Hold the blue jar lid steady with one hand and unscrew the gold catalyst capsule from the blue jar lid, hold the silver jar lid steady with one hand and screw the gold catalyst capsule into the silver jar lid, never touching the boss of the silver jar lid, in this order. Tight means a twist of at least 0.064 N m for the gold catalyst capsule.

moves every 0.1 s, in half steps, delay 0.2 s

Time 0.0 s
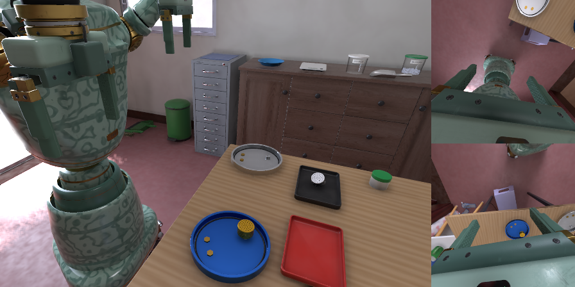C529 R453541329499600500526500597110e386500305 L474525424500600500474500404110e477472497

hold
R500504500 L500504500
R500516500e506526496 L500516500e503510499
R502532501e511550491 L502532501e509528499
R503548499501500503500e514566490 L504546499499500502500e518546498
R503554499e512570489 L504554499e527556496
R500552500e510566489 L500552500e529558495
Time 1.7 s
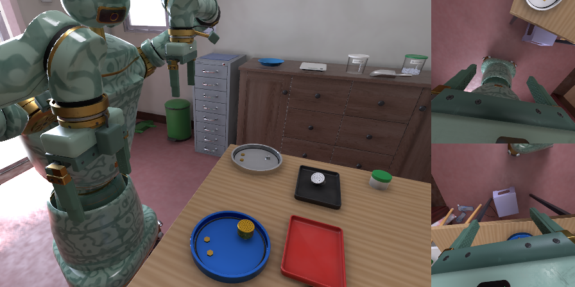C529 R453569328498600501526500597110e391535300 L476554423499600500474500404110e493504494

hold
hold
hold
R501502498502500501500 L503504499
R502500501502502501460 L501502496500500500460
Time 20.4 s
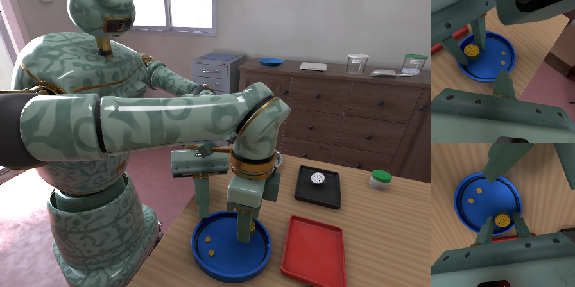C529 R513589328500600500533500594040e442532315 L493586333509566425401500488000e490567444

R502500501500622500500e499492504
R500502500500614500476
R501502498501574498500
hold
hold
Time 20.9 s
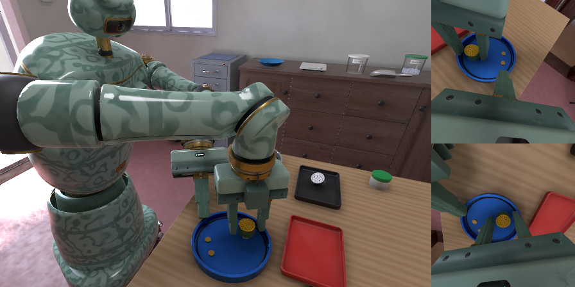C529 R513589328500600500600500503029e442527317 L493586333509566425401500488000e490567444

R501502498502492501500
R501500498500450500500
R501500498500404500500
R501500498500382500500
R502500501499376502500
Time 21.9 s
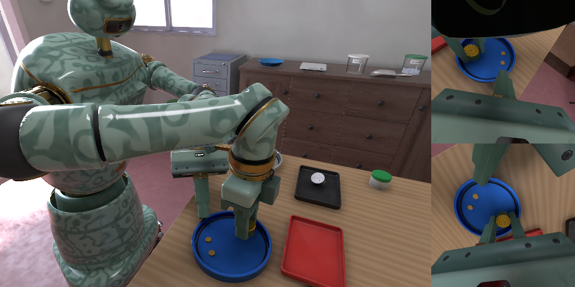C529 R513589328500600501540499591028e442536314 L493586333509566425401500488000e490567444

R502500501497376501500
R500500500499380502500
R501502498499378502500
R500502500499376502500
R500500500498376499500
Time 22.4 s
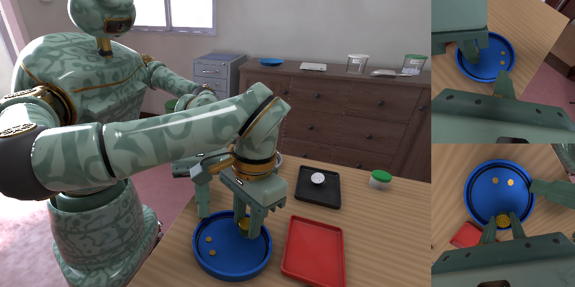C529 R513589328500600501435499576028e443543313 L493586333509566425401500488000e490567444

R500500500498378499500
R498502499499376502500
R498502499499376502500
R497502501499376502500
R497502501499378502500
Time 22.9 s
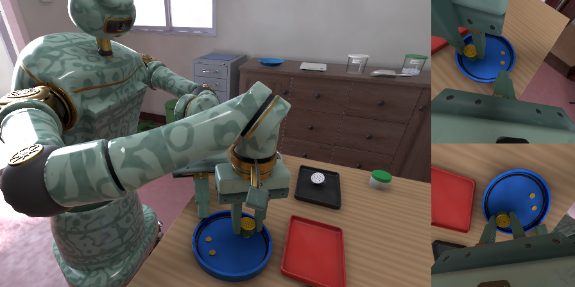C529 R513588328500600500403499475028e445550313 L493586333509566425401500488000e490567444

R497502501499376502500
R497502501500378500500e503518503
R497502501500378500500e500508500
R497502501499378502500e498502499
R499502502499376502500
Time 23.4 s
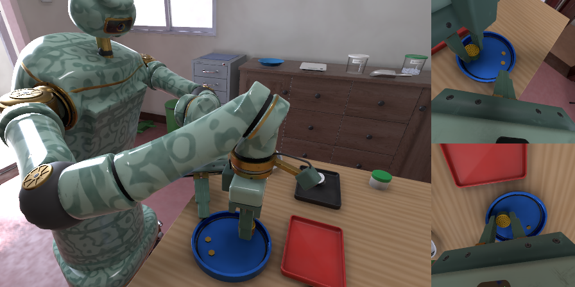C529 R513588328500600499471499404028e446557315 L493586333509566425401500488000e490567444

R499502502499376502500
R497502501500386500500
R498502499502428501500
R500502500502472501500
hold
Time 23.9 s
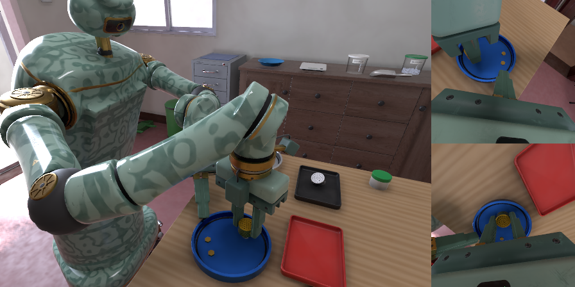C529 R513588328501600499579499439028e447561316 L493586333509566425401500488000e490567444

R500500500500500500500
hold
hold
R500500500500500500512
hold
hold
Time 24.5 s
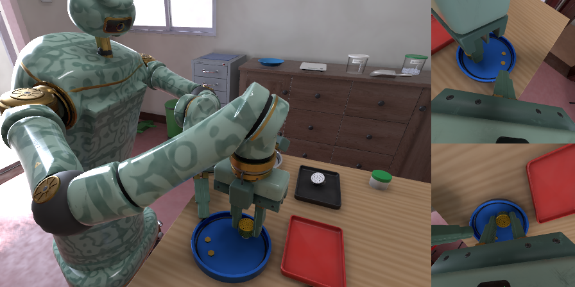C529 R513589328501600500586499450028e448562316 L493586333509566425401500488000e490567444

hold
R500502500500508500500
R500502500500550500500
R501500498501596498500
R501500498501620498500
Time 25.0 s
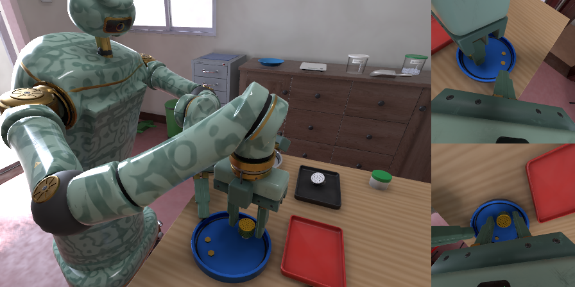C529 R513588328501600500585499448040e448562316 L493586333509566425401500488000e490567445

R501500498503622499500
R501500498503622499500
R501500498500622500500
R501502498500620500500
R500500500501622498500
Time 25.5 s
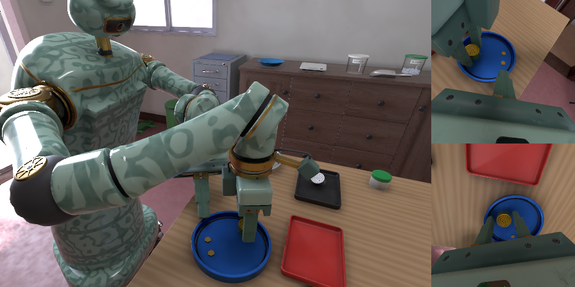C529 R513588328500600499490499401040e445554314 L493586333509566425401500488000e490567445

R501500498503624499500
R500500500503624499500
R500502500502622501500
R500500500500624500500
R501500498500622500500
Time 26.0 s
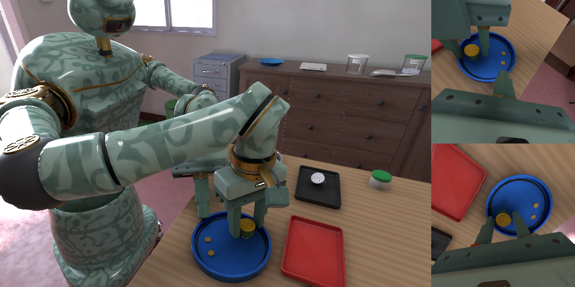C529 R513589328500600500406500466040e444547313 L493586333509566425401500488000e490567444

R501500498501622498500
R501500498503622499500
R500500500502622501500e496468505
R500500500502624501500
R501500498500622500500
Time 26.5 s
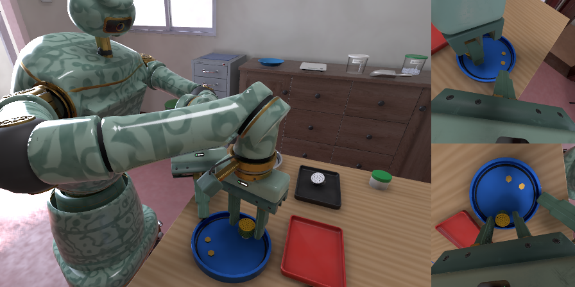C529 R513588328500600500421500561040e443540313 L493586333509566425401500488000e490567444

R501502498501622498500
R503500499501622498500
R502500501503624499500e497466509
R500500500503622499500
R501500498500622500500e497478508
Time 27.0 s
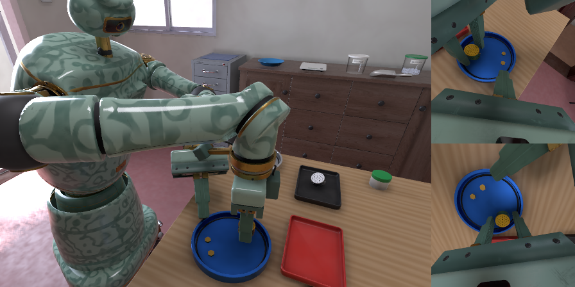C529 R513589328500600500521500598040e442533315 L493586333509566425401500488000e490567444

R501500498502624501500e499492504
R501502498503624499500e502496501
R501500498501616498476e496500499
R500502500500574500500
hold
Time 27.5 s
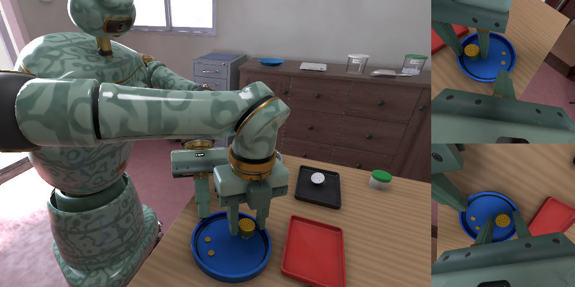C529 R513588328501600500599499513037e442527316 L493586333509566425401500488000e490567444

hold
R500500500500492500500
R500500500500450500500
R500500500500404500500
R502502501499382502500
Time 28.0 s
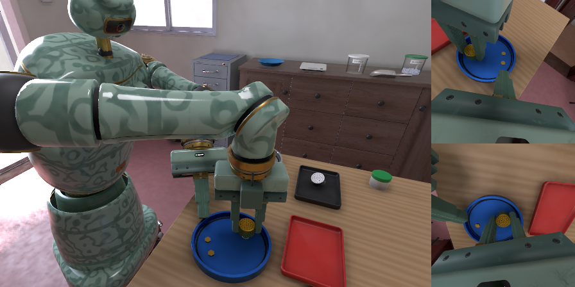C529 R513588328501600500600499493028e442527316 L493586333509566425401500488000e490568444

R502502501499376502500
R501500498499378502500
R501500498499378502500
R501502498497378501500
R500502500497378501500
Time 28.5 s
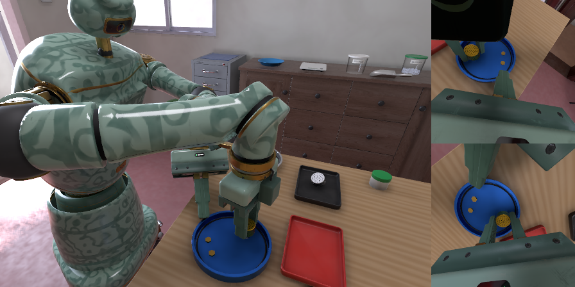C529 R513588328500600501550499587028e442535314 L493586333509566425401500488000e490568444

R500502500497376501500
R500502500497376501500
R501502498497376501500
R500502500499378502500
R500502500499378502500
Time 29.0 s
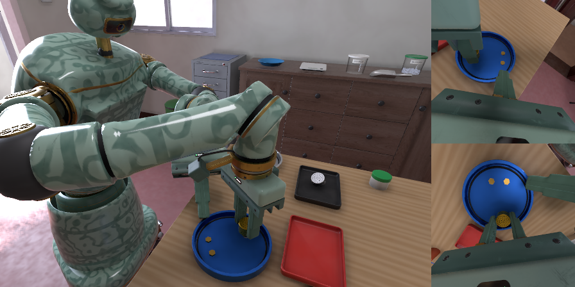C529 R513588328500600501453499588028e443542313 L493586333509566425401500488000e490568444

R500502500497376501500
R500502500498378499500
R500502500498374499500
R500502500500376500500
R500502500499378502500
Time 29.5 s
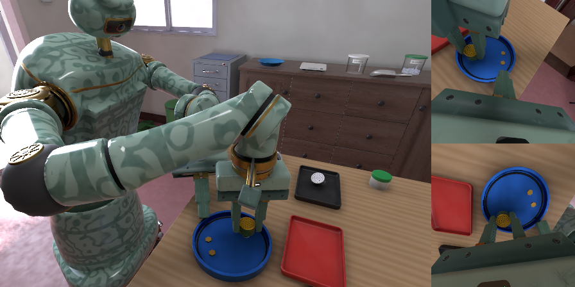C529 R513588328499600500400499496028e445549313 L493586333509566425401500488000e490568444

R500502500500378500500
R498502499500376500500e501524503
R498502499500376500500e500512500
R499502502500378500500e498506499
R499502502500378500500e498506499
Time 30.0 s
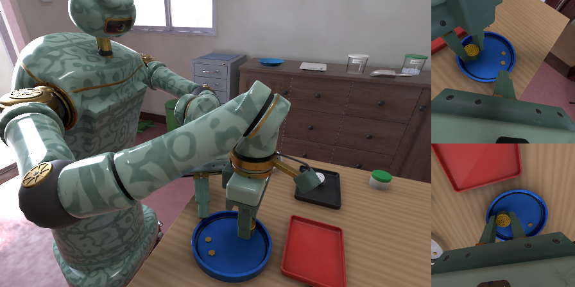C529 R513588328500600499471499404028e446556315 L493586333509566425401500488000e490567444

R499502502500376500500e498504499
R498502499499376502500
R498502499499386502500
R500502500500428500500
R500502500500472500500
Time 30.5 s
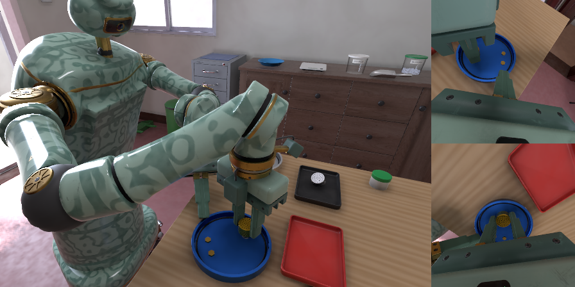C529 R513588328501600500574499432028e446558315 L493586333509566425401500488000e490567444

hold
hold
R500500500500500500512
hold
hold
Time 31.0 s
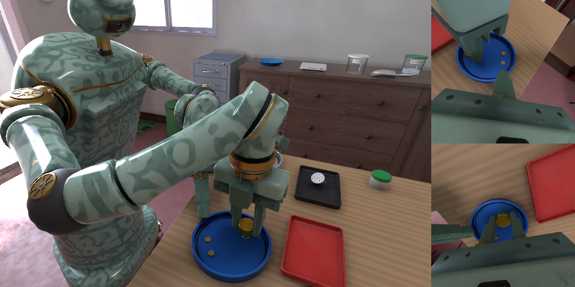C529 R513588328501600500587499450028e447560316 L493586333509566425401500488000e490567444

hold
R500502500500510500500
R500502500500550500500
R501500498500594500500
R501500498500618500500
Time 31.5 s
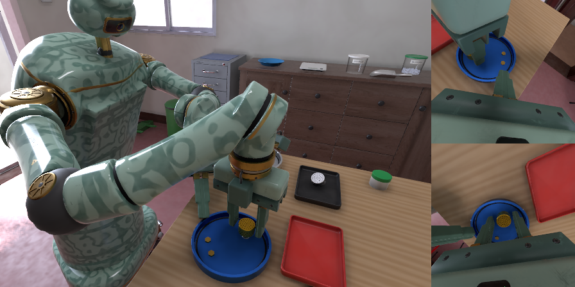C529 R513588328501600500583499444040e447560315 L493586333509566425401500488000e490567444

R501500498503622499500
R501500498503624499500
R501500498501622498500
R500502500500622500500
R500502500500624500500
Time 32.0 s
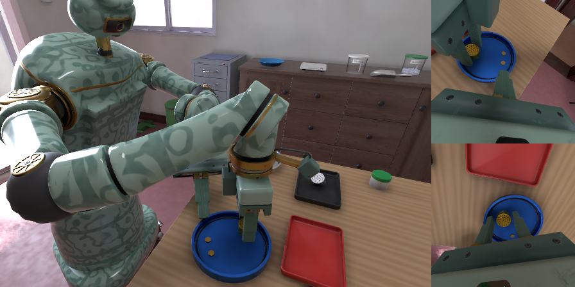C529 R513588328500600499502499400040e445553314 L493586333509566425401500488000e490567444

R501500498501622498500
R501500498503622499500
R501500498503622499500
R501500498502622501500
R500500500500622500500
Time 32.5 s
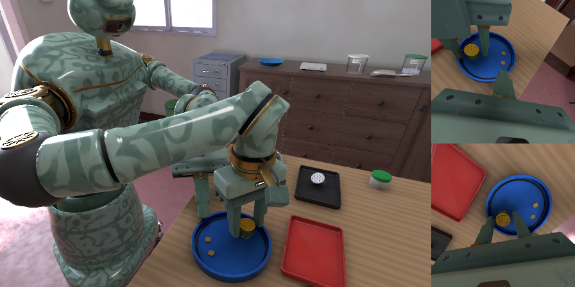C529 R513588328500600499411499455040e444545313 L493586333509566425401500488000e490567444

R500500500500624500500
R500500500501622498500
R501500498503622499500
R501502498503624499500e496468505
R502500501502622501500
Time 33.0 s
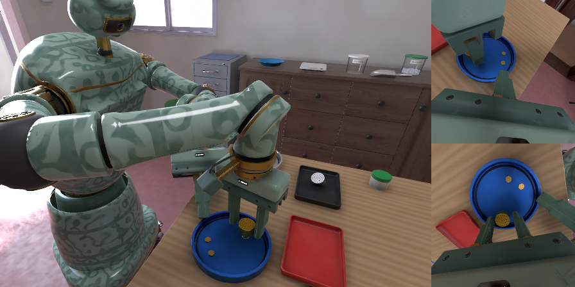C529 R513588328500600500428500570040e443539313 L493586333509566425401500488000e490567444

R502500501500622500500
R501500498501622498500
R501502498503624499500
R500500500503622499500
R500500500502622501500
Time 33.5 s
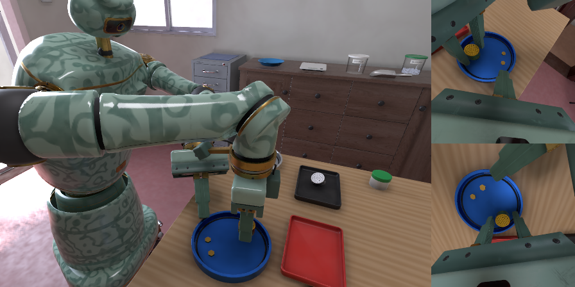C529 R513588328500600500532500595040e442531315 L493586333509566425401500488000e490567444

R501500498500622500500e499494504
R501500498501622498500e499508496
R501502498501614498476
R501502498502572501500
R502500501500528500500
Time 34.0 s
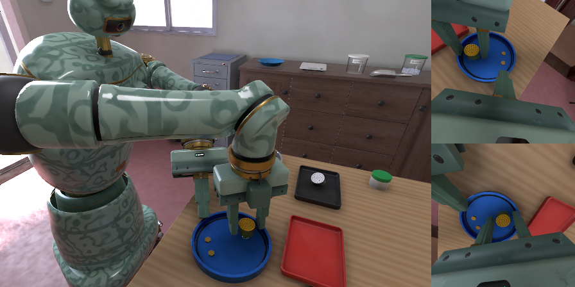C529 R513588328501600500599499513040e442528316 L493586333509566425401500488000e490567444

hold
R502500501500492500500
R500502500502450501500
R500500500500404500500
R500500500499380502500
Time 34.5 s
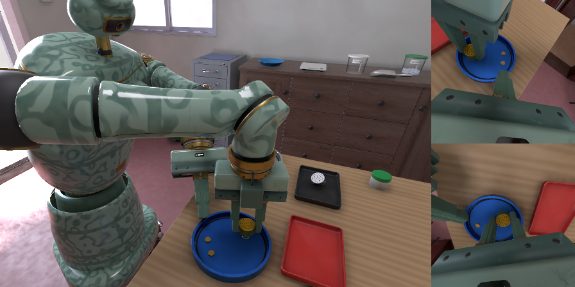C529 R513588328501600500600499497028e442527317 L493586333509566425401500488000e490567444

R500500500499378502500
R500502500499378502500
R501502498499376502500
R500502500499376502500
R500500500497376501500
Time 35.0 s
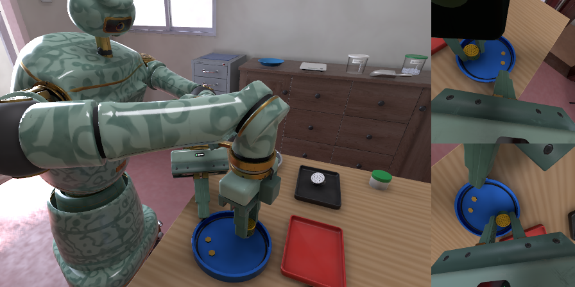C529 R513588328500600501550499586028e442534314 L493586333509566425401500488000e490567445

R500500500497378501500
R501502498497378501500
R501502498499378502500
R501502498497378501500
R500502500498378499500
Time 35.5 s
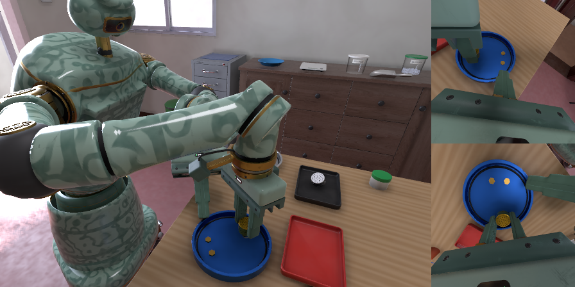C529 R513588328500600501452499588028e443542313 L493586333509566425401500488000e490567445

R500502500498378499500
R500502500497378501500
R500502500498376499500
R500502500500376500500
R500502500500378500500
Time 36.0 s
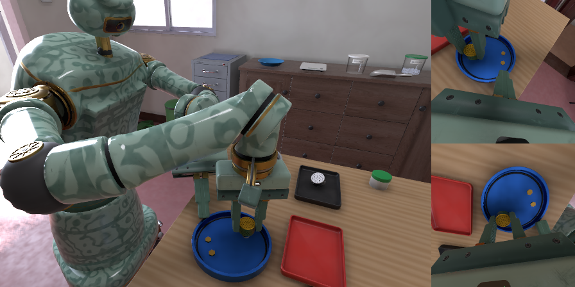C529 R513588328499600499401499484028e445549314 L493586333509566425401500488000e490567445

R500502500500378500500
R500502500500378500500
R500502500500378500500e502514501
R500502500500378500500e499504497
R500500500500376500500e499502497
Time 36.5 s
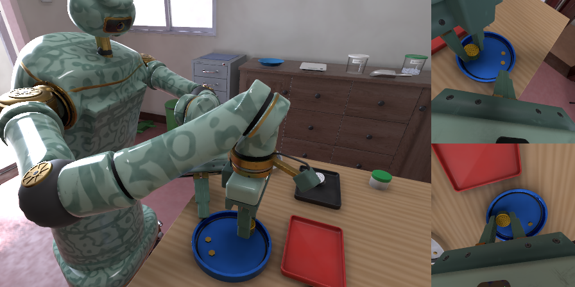C529 R513588328500600499471499404028e446556315 L493586333509566425401500488000e490567445

R500500500500376500500
R500500500500376500500
R500500500499386502500
R500500500500426500500
R500502500500472500500
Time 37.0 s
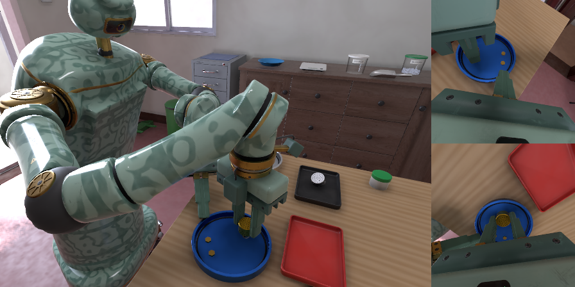C529 R513588328501600500566499425028e447559315 L493586333509566425401500488000e490568444

hold
hold
R500500500500500500512
hold
hold
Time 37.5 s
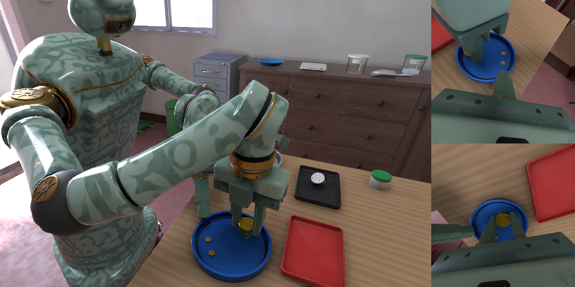C529 R513588328501600500587499450028e448561316 L493586333509566425401500488000e490568444

hold
R501502498500528500500
R501502498500576500500
R501500498500610500500
R501500498503620499500
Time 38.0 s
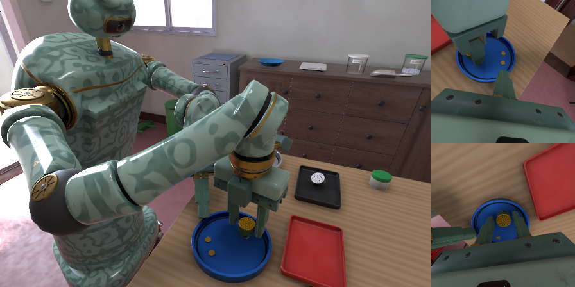C529 R513588328501600500583499444040e447561316 L493586333509566425401500488000e490568444

R501500498501622498500
R500502500501622498500
R500500500501624498500
R501500498503622499500
R501500498503624499500
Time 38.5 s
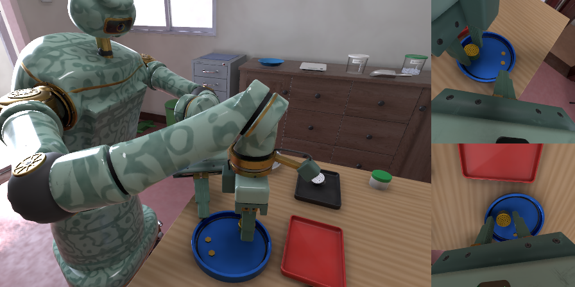C529 R513588328500600499480499402040e445553314 L493586333509566425401500488000e490568444

R501502498502622501500
R500502500502624501500
R500500500500622500500
R501500498500622500500
R501500498501620498500
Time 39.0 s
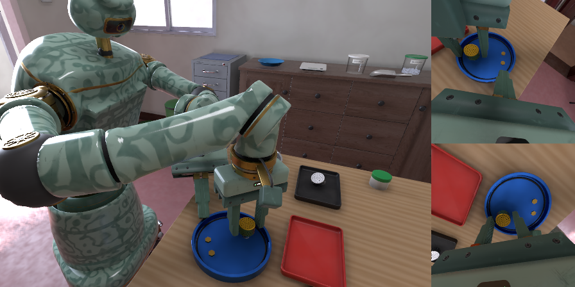C529 R513588328499600500403499476040e444545313 L493586333509566425401500488000e490568444

R500500500503622499500
R500500500503624499500
R501500498502624501500
R501502498500622500500e496466507
R502502501500622500500
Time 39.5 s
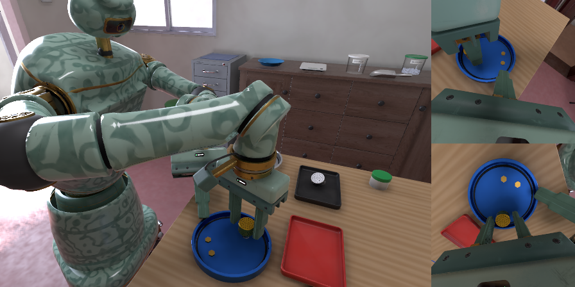C529 R513588328500600500436499577040e443539313 L493586333509566425401500488000e490568444

R502500501501622498500
R501500498503624499500
R501500498503624499500
R501500498503624499500
R500502500500622500500
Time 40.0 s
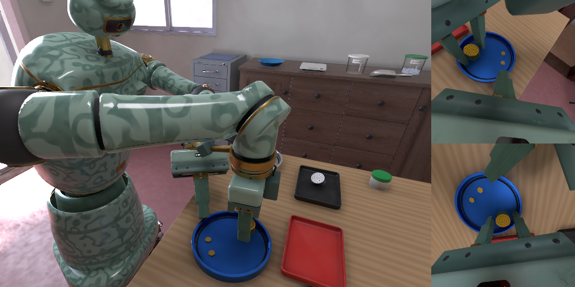C529 R513588328500600501542499591040e442531315 L493586333509566425401500488000e490567444

R500502500500624500500e499492504
R501500498501622498500e501502498
R501500498503594499476e499508496
R501500498502550501500
R501502498500514500500
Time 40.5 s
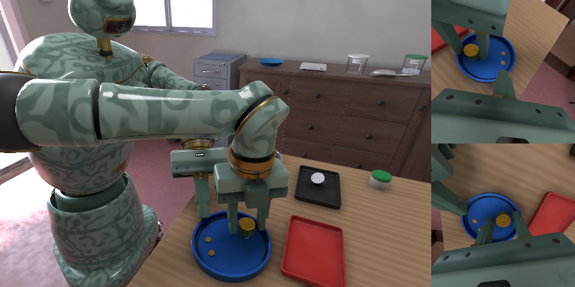C529 R513588328501600500600499504040e442527316 L493586333509566425401500488000e490568444

hold
R500502500500472500500
R500502500500424500500
R500502500499390502500
R500502500499378502500
